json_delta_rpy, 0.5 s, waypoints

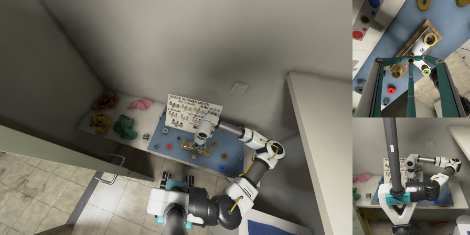R 388 -108 944, 1 0 -100, -100 -7 -1, 14, tips 0 -14 199, 11 7 199, -11 6 200. Base. Camera 94 3 1831, 50 8 -86, 15 -99 0

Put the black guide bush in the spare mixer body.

{"arm": {"position": {"x": -1.4, "y": 0.5, "z": -1.2}, "grip": 0.10, "thumb": {"thumb_x": 0.0, "thumb_y": -2.0, "thumb_z": 0.3}, "index": {"index_x": 0.5, "index_y": 0.5, "index_z": 0.5}, "middle": {"middle_x": -1.7, "middle_y": 1.0, "middle_z": 0.1}}}
